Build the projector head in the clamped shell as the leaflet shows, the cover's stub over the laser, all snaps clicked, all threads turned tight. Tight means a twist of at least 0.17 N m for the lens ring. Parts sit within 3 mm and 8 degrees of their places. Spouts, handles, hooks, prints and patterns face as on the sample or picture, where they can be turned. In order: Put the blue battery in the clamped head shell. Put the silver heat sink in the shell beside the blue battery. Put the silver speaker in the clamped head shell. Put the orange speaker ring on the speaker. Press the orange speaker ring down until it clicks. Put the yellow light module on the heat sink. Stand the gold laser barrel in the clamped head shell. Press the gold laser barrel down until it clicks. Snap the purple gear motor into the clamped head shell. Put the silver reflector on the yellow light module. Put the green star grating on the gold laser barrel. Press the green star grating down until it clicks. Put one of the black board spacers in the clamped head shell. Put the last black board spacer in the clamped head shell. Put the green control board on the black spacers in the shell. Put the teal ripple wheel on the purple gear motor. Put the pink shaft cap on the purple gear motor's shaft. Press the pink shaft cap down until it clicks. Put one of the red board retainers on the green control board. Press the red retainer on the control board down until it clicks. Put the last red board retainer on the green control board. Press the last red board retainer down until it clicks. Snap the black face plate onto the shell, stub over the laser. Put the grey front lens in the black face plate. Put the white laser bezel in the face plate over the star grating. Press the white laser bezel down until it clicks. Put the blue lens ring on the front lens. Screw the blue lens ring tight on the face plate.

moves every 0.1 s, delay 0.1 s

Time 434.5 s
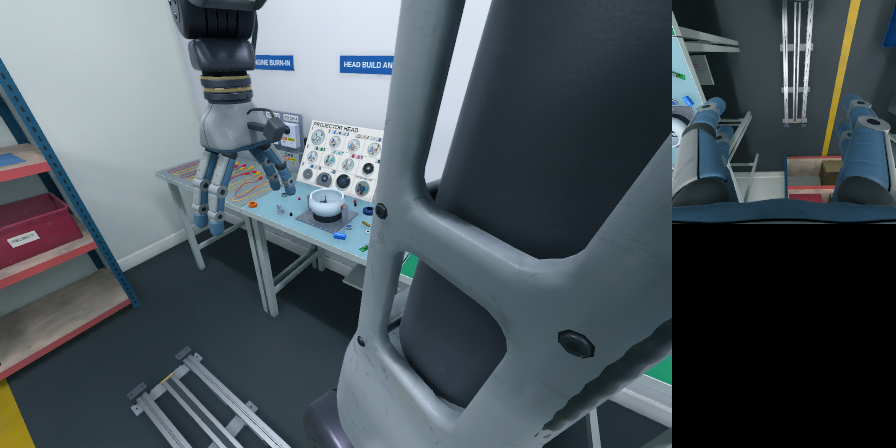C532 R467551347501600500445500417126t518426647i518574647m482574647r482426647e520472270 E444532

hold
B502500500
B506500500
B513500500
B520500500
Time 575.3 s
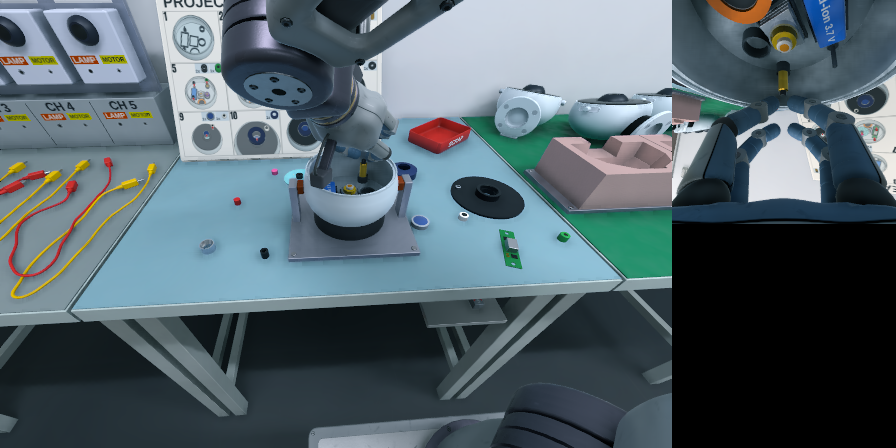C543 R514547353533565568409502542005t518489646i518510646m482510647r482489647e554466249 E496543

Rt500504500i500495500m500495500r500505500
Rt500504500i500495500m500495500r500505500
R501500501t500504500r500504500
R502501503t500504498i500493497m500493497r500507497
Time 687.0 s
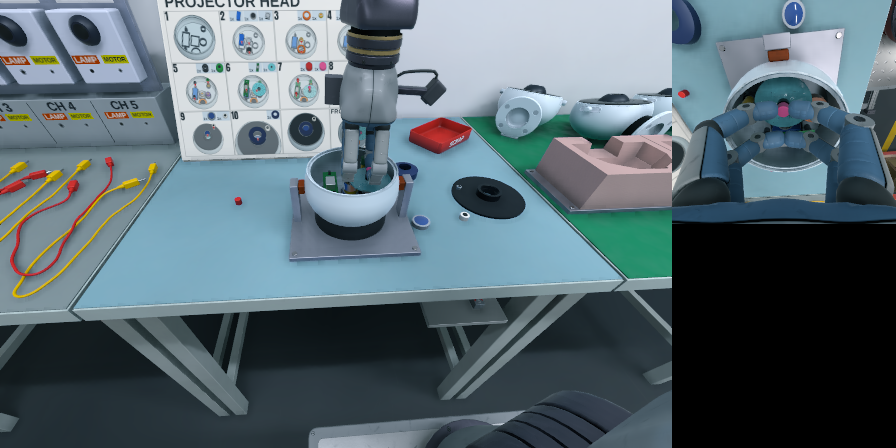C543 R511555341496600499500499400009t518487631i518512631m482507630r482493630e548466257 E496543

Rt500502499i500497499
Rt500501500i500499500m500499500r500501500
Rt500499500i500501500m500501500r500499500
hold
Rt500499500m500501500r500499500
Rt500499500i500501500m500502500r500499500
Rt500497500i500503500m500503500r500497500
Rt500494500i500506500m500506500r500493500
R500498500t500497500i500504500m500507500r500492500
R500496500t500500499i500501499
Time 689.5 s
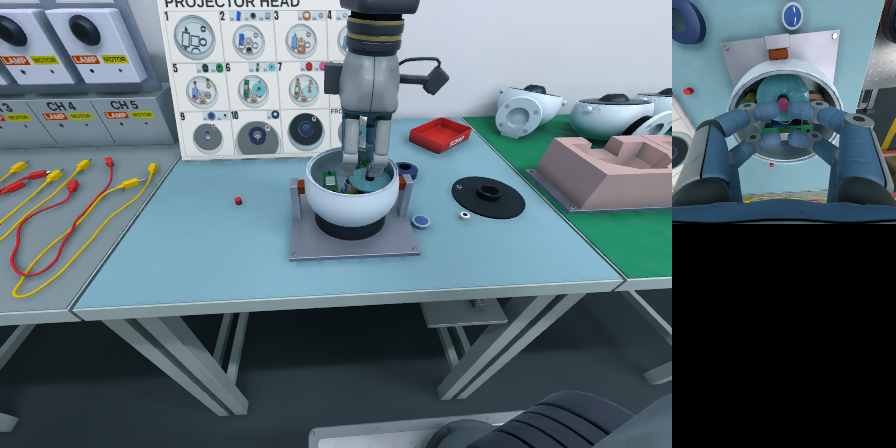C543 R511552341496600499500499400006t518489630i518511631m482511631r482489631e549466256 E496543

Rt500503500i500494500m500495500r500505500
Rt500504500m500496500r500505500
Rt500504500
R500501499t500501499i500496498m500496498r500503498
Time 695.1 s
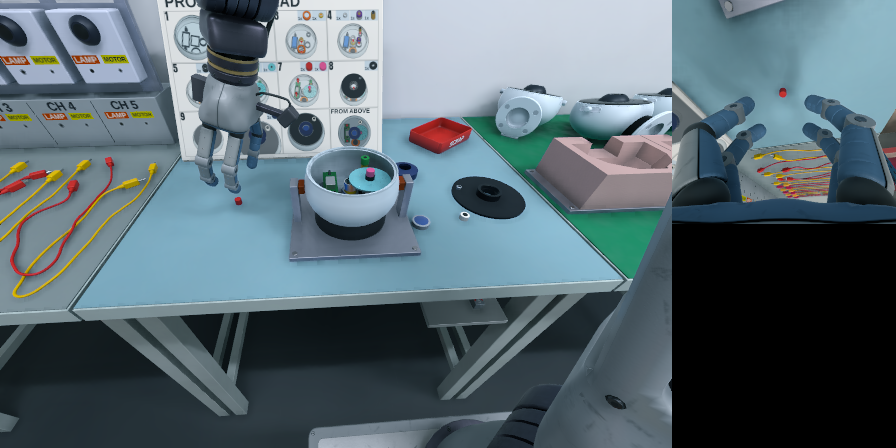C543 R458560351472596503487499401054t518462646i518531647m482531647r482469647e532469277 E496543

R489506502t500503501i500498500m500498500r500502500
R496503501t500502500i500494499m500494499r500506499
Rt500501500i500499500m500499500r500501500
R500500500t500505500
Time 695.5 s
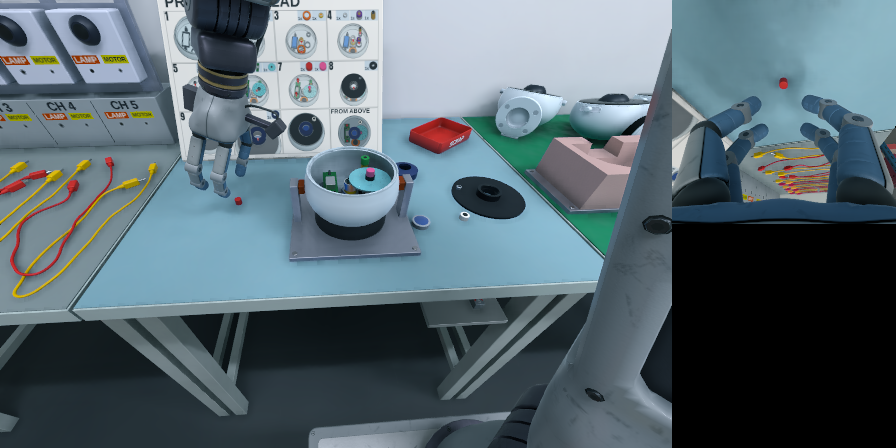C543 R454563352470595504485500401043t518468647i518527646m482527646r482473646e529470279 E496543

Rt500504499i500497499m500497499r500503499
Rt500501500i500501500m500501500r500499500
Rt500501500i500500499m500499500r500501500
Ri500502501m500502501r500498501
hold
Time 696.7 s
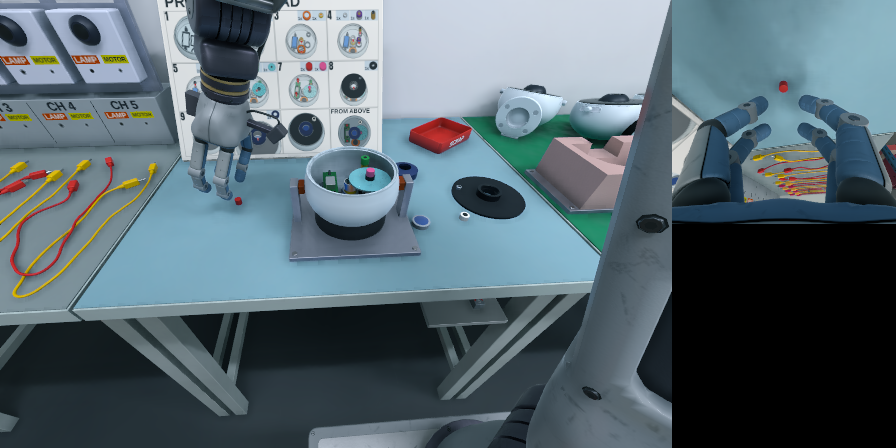C543 R454566352470595504485500401028t518478647i518522647m482522647r482478647e529471280 E496543

R500516500t500505500i500494500m500494500r500506500
R500514500t500504499i500492498m500493498r500507498
R500509500t500513495i500480492m500481492r500519492
Rt500501500i500498500m500499500r500501500
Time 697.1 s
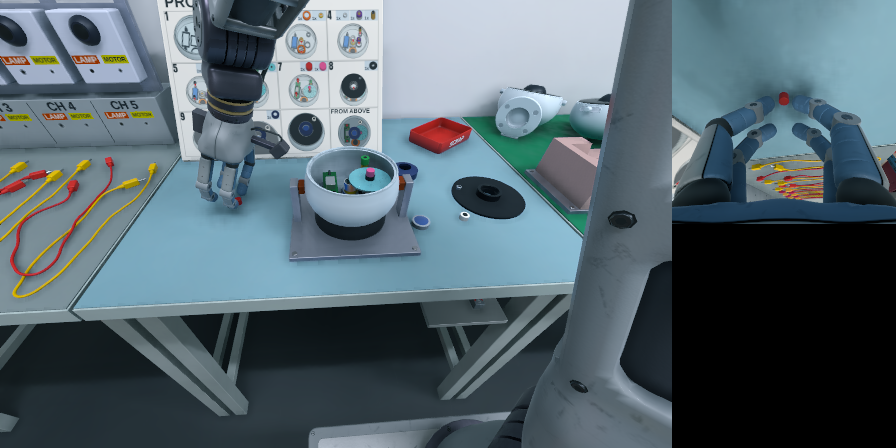C543 R454572352470595504485500401011t518486645i518512645m482513645r482487645e527471282 E496543

R500501500t500505498i500492497m500492497r500508497
Rt500496502i500507503m500509504r500491504
Rt500496502i500507502r500494502
Ri500509503m500507503
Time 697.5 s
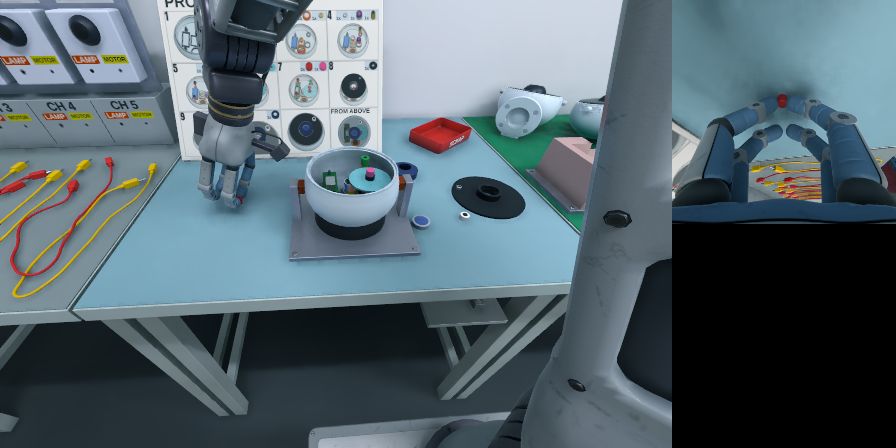C543 R454572352470595504485500401014t518484646i518514646m482514646r482487646e527472282 E496543

Rt500500501i500501501m500500501r500500501
Rt500504500i500496500m500495500r500504500
Rt500505500i500495500r500504500
Rt500506500i500494500m500495500r500505500
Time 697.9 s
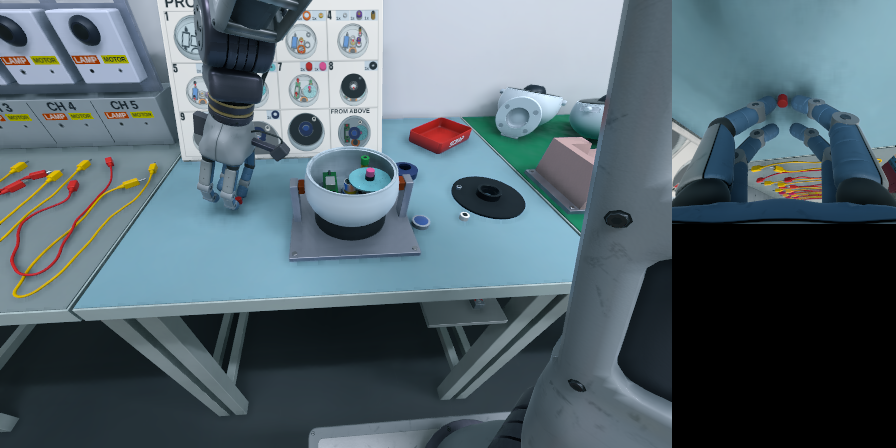C543 R454572352470595504485500401012t518487647i518515647m482512647r482487646e527472282 E496543

Rt500502499i500497499m500498499r500501499
Rt500503499i500495498m500496499r500504499
Rt500503499i500493498m500496499r500504499
Ri500494498m500496499
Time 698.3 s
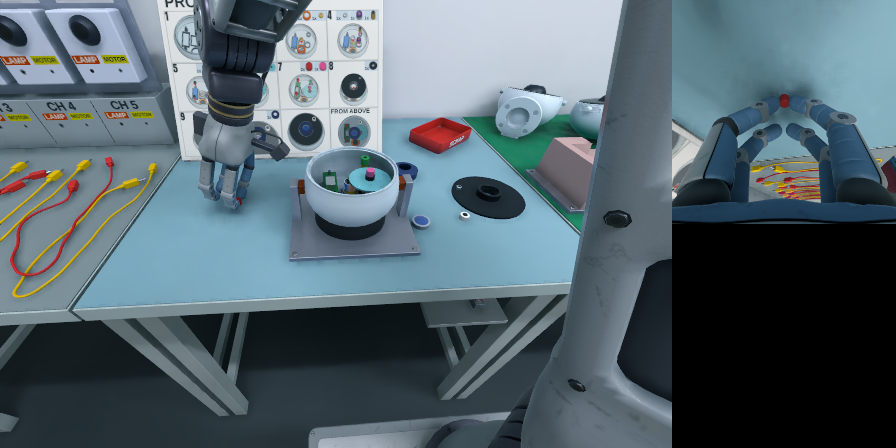C543 R454572352470595504485499401008t518489647i518513647m482508646r482491645e527472282 E496543

Rt500503499
R500500500
R500495500
R501488500
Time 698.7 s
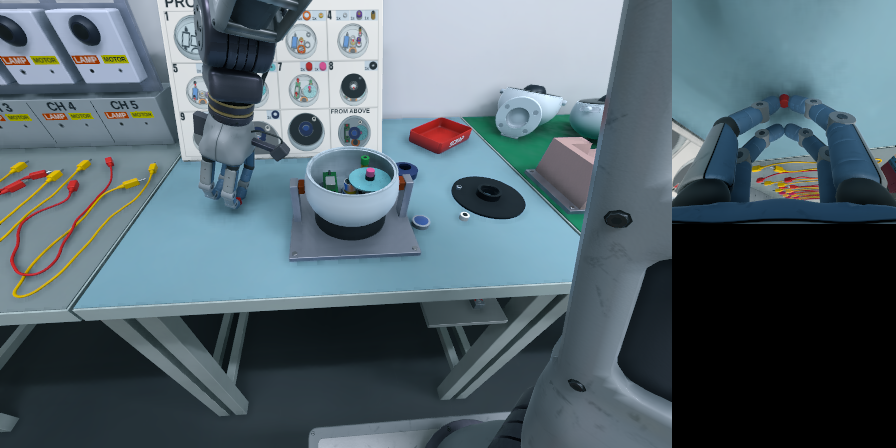C543 R454571352470595504485500401008t518489647i518512647m482507645r482492645e528471281 E496543

R506483500
R511481499500501500500
R516481499500505500500
R521481500500510500500
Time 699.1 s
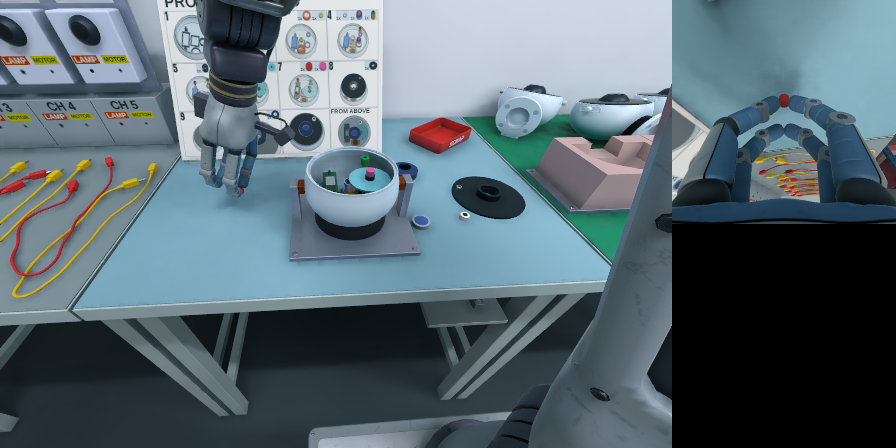C543 R457564351470595505484500401008t518489647i518512647m482507645r482492645e530470279 E496543

R530478500500513500500
R538473499500514500500
R543470498500515500500
R543471499500516499500
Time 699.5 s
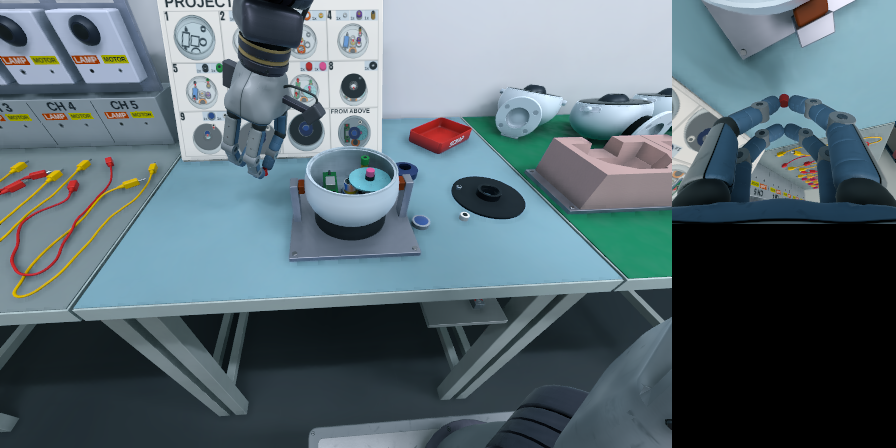C543 R471553352471595511465500406008t518489647i518512647m482507645r482492645e539467270 E496543

R538476499500516499500
R532481499499514499500
R529485499500510500500
R526488499500506500500
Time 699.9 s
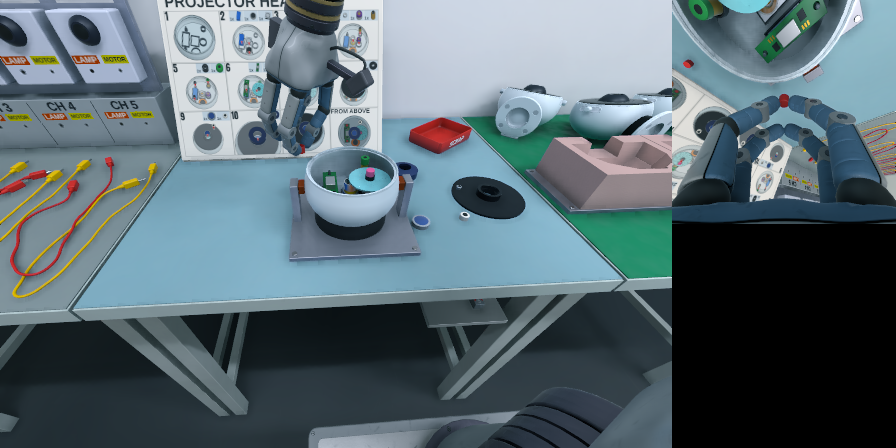C543 R487543351474595516445499416008t518489647i518512647m482507645r482492645e547466259 E496543

R520495500500505499500
R515504500500504499500
R510512499
R506517500500501500500
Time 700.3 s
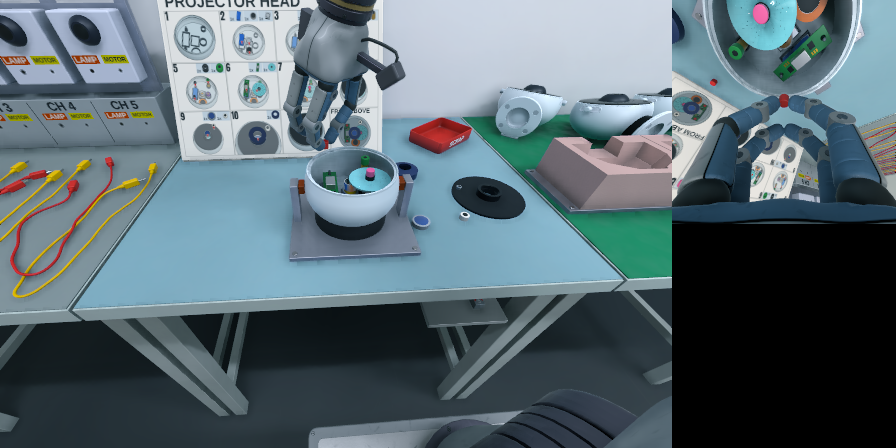C543 R496543351476595518440500420008t518489647i518512647m482507645r482492645e549465254 E496543

R503521500
R501520500
R500513500
hold
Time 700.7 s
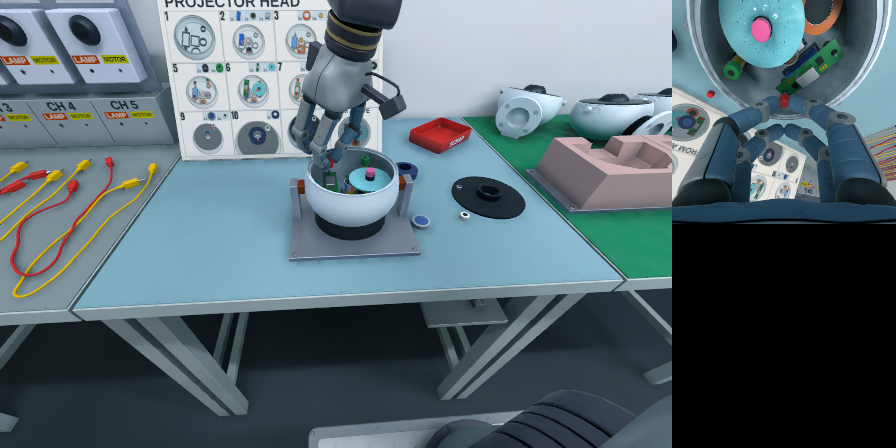C543 R497551351476595518439500421008t518489647i518512647m482507645r482492645e549466255 E496543

R500501500
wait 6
R499501500
R499503500
R500504500
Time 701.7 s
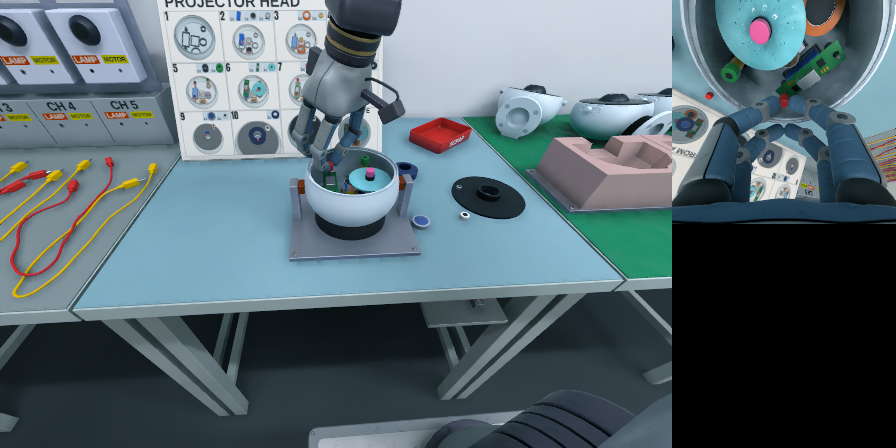C543 R497552351476595518439500421008t518489647i518512647m482507645r482492645e549465255 E496543

R500505500i500496499
R500504500
hold
R500501500
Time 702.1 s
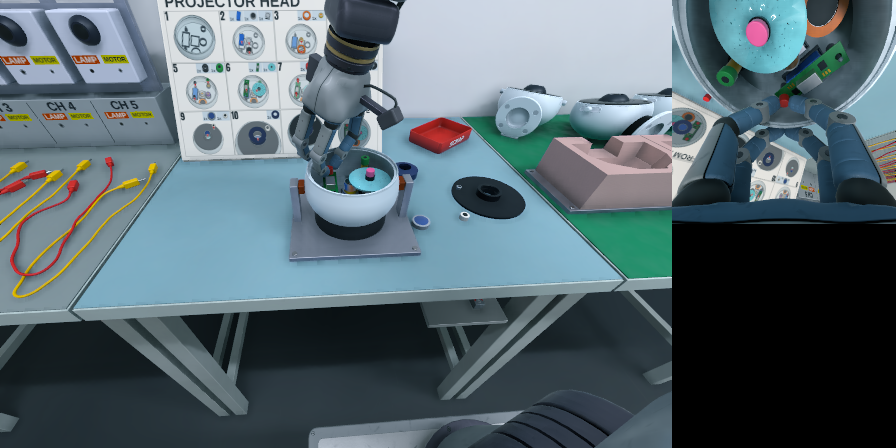C543 R497553351476595518439500421008t518489647i518513647m482507645r482492645e549466256 E496543

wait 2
Rt500502500i500498500m500499500
Rt500499500i500499500m500499500r500501500
Ri500501500m500501500r500499500
hold
Rt500499500i500501500m500502500r500498500
Rt500498500i500502500m500502500r500498500
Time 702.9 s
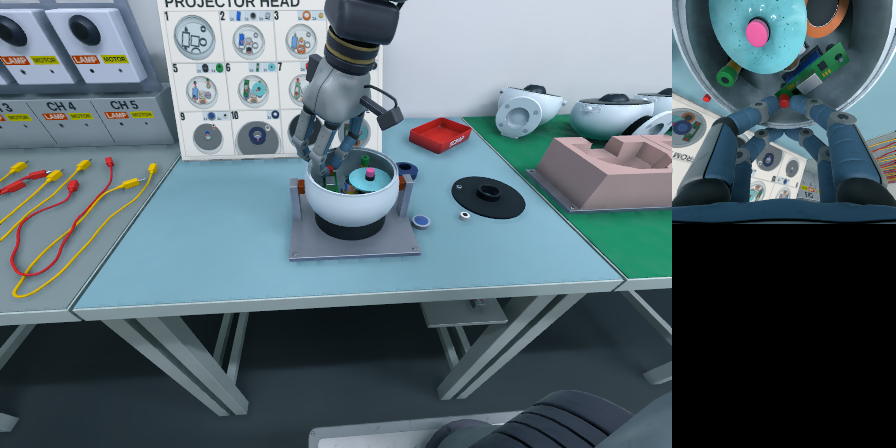C543 R497553351476595518439500421010t518488647i518514647m482508646r482491646e549466256 E496543

Rt500497500i500504500m500503500r500497500
hold
R500498500i500501500m500504500r500497500
R500496500
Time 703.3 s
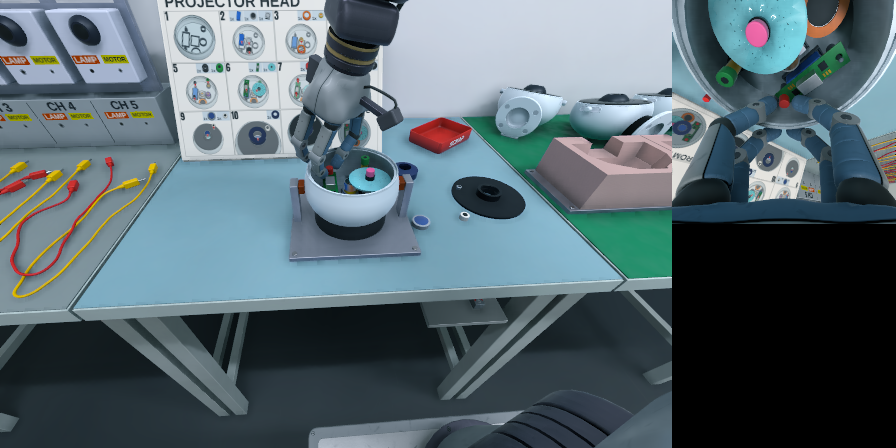C543 R497554351476595518439500421016t518485647i518517647m482510646r482489646e549466256 E496543

R500493500i500498500m500503501r500498501
R500492500m500502501r500498501
R500494500m500502501r500498501
R500497500
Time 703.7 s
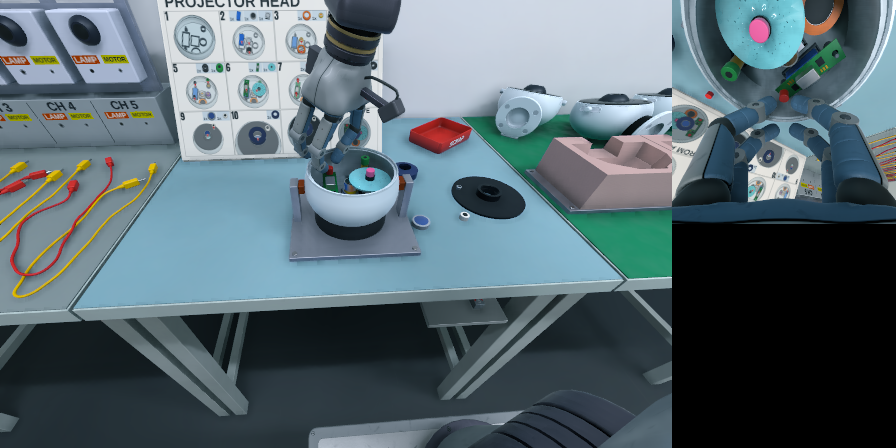C543 R497551351476595518439500421015t518485647i518515647m482514646r482486646e549465255 E496543

hold
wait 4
Rt500504500i500496500m500497500r500503500
Rt500505500i500494500m500495500r500505500
Rt500505500m500495500
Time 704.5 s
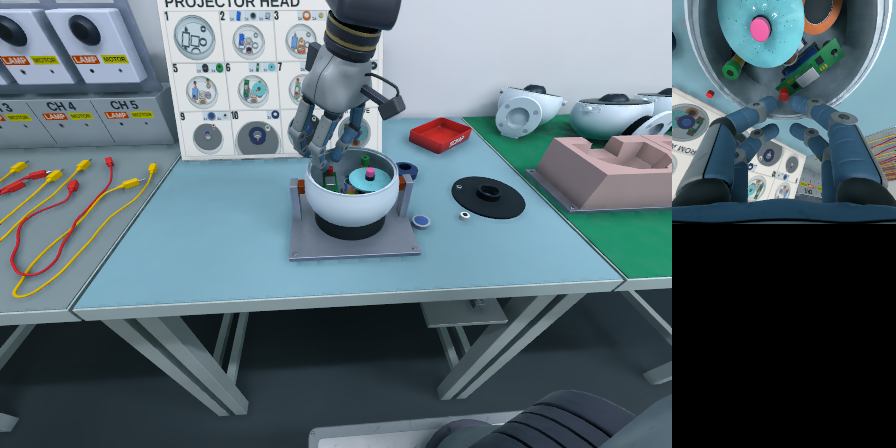C543 R497550351476595518439500421011t518487647i518514647m482513647r482487647e549465255 E496543

Rt500505500i500494500m500495500r500505500
Rt500505500i500494500m500495500r500505500
Rt500505500i500495500m500495500r500505500
Rt500504498i500494497m500494497r500506497
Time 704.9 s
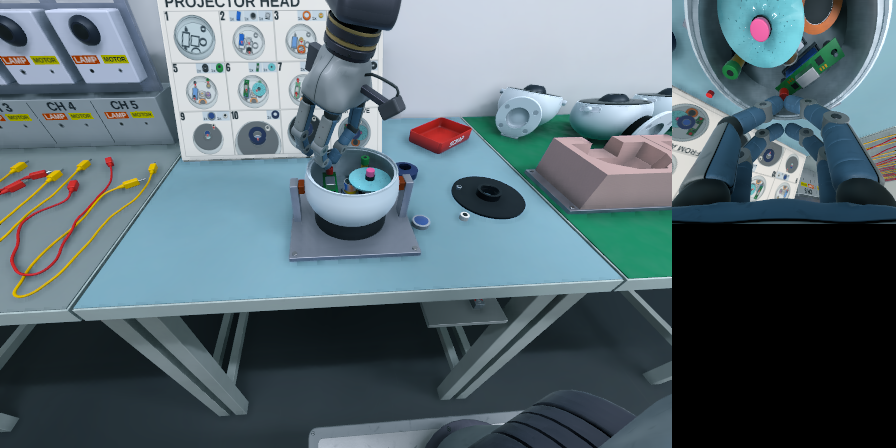C543 R497550351476595518439500421000t518493647i518507648m482507647r482493647e549465255 E496543

R500501499t500515492i500478488m500479489r500521489
R500502499t500510496i500485493m500486494r500514494
R500504499t500504499i500494498m500495498r500505498
R500506500t500503499i500495498
R500507500t500503498r500504498
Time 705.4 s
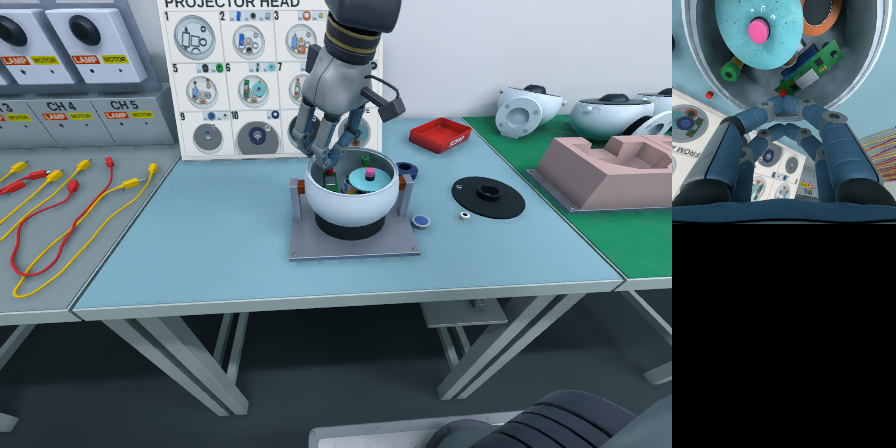C543 R497551351476595518439500421000t518494647i518505646m482506646r482494646e549466255 E496543

R500509501m500495498
R500511501t500515492i500479489m500479488r500521488
R500513501t500527483i500465476m500464474r500536474
R500514501t500532477i500458467m500457464r500543464
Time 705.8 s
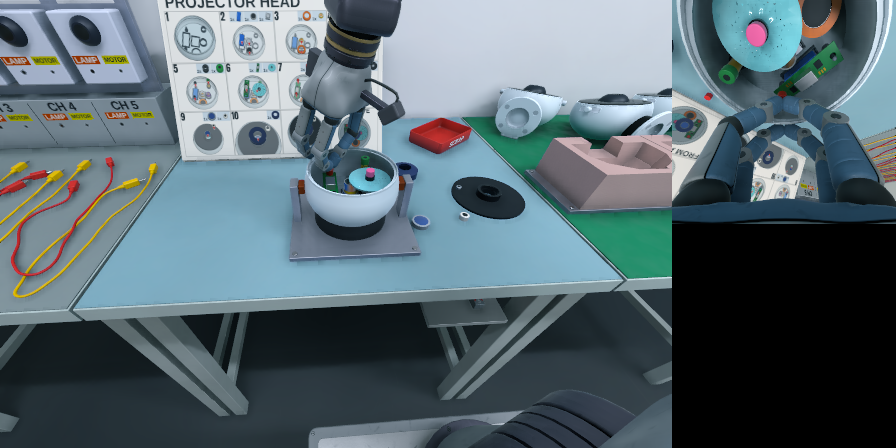C543 R497552351476595518439500421000t518494646i518505645m482505646r482494646e549466255 E496543

R500516501t500532478m500458466r500542466
R500518500i500459469
R500520500i500459470
R500501501
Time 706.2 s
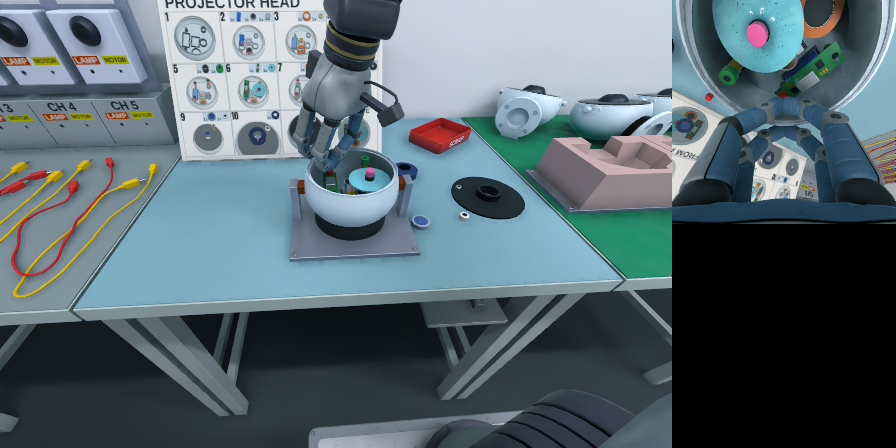C543 R497552351476595519439500421000t518495645i518504643m482504645r482495645e549466256 E496543

hold
R499502500
Ri500459468
hold
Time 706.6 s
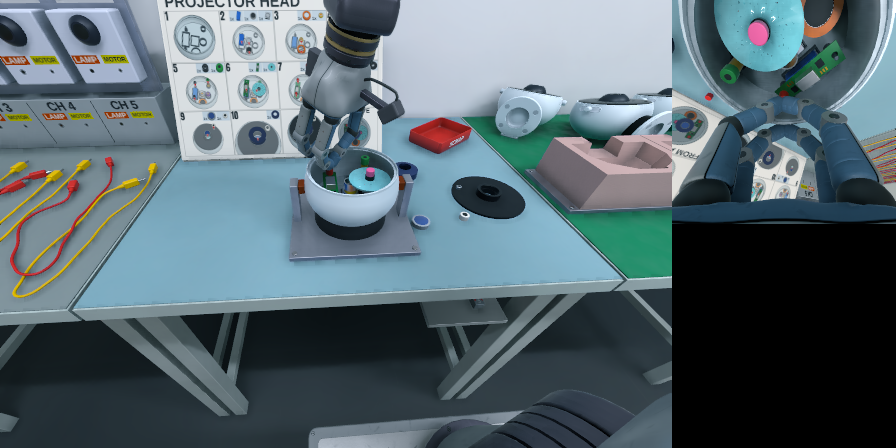C543 R497552351476595518439500421000t518494646i518503644m482504645r482495645e549466255 E496543

hold
R500499501500504500500t500530480i500462471m500461469r500539469
R501495502500509500500t500515490i500480487m500478485r500522485
R502488503500516500500t500491499i500509500m500507499r500493499
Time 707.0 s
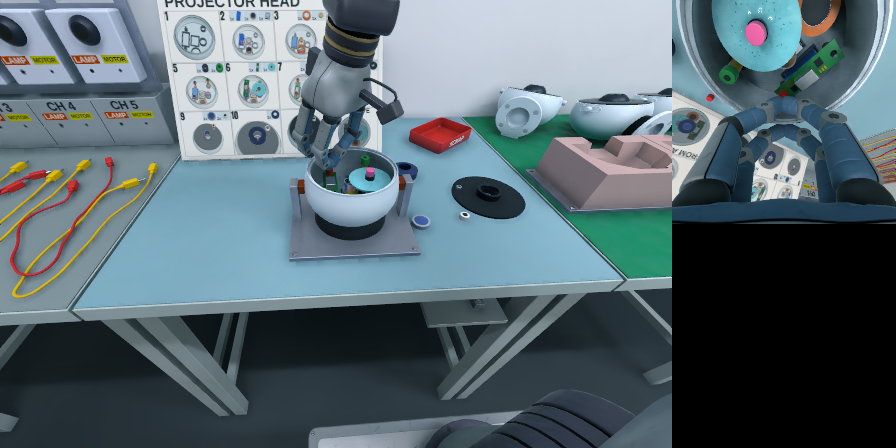C543 R497551351477596519436500423000t518494646i518503644m482504645r482495645e549465255 E496543

R503482506499523499500t500479501i500524502m500522501r500478501
R505478511498530499500i500524503m500522502r500478502
R507477515498534499500
R509481517498534499500
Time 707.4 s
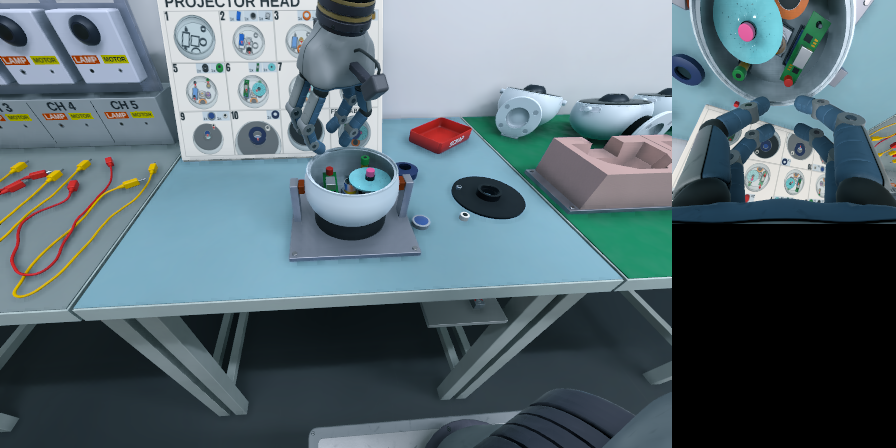C543 R499543355487596524412500452031t518475647i518523646m482523646r482477646e549466255 E496543

R509488517498533499500
R510492518498535499500
R511494519498538500500
R512496522498540500500
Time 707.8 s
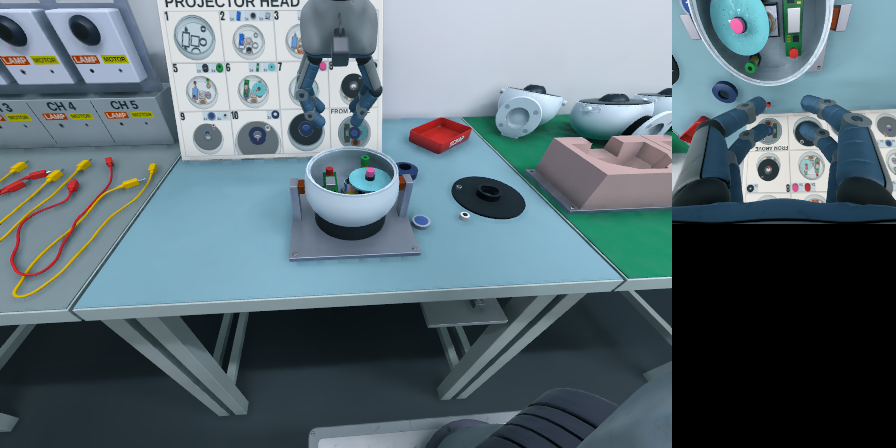C543 R504538364503597524401500510038t518473647i518527646m482527647r482473647e545466264 E496543

R513498524498540501500
R514500526498540501500
R515502526498540501500
R513505524498540502500
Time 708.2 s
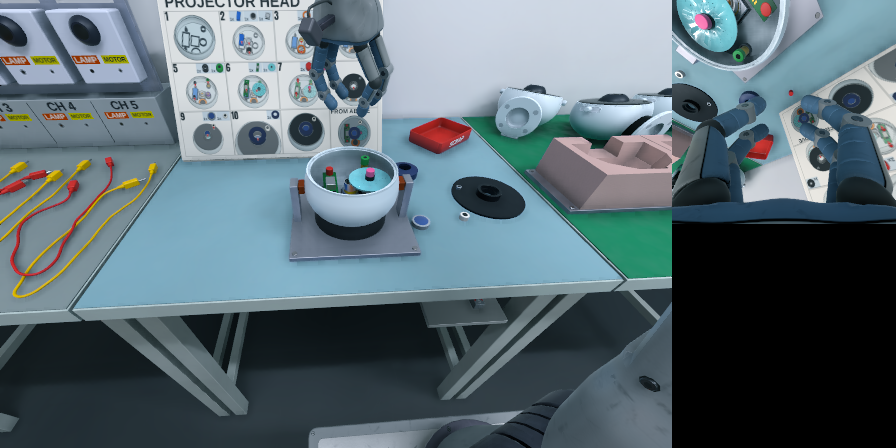C543 R510537373513598517419501559038t518473647i518527646m482527647r482473647e541468273 E496543

R511507520499540502500
R510510516499540502500
R509513513499540502500
R507519511500540502500
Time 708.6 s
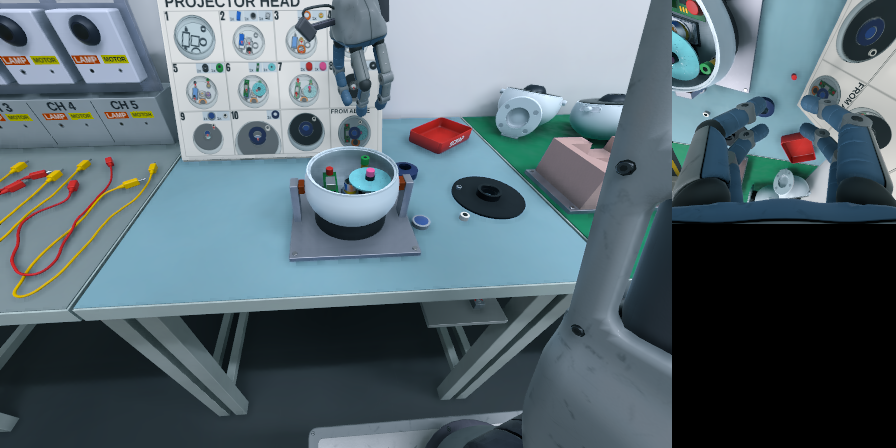C543 R515541381517598505468501595038t518473647i518527646m482527647r482473647e537471287 E496543

R505524509500540502500
R503527505500541503500
R502529501501540503500
R500528498501537502500
